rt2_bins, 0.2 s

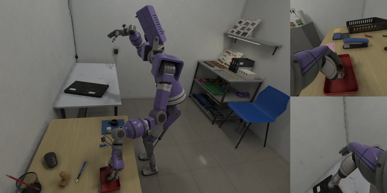R 391 -460 555, 74 8 -67, 31 -92 23, 96, tips 15 -12 123, 21 106 124, 4 106 125, -13 107 122. L 434 583 36, 39 14 -91, 33 -94 0, 24, tips 15 -25 124, 24 -64 126, 6 -64 126, -11 -43 56. Base. Camera 432 1118 847, -23 -84 -50, -97 21 10

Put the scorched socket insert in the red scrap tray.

0 128 128 128 128 128 128 0 128 128 128 128 128 128 128 128 128 128 128 128 128 128 128 127 128 129 231 128 133 129 128 127 129 128 125 129 128 128 128 128 128 128
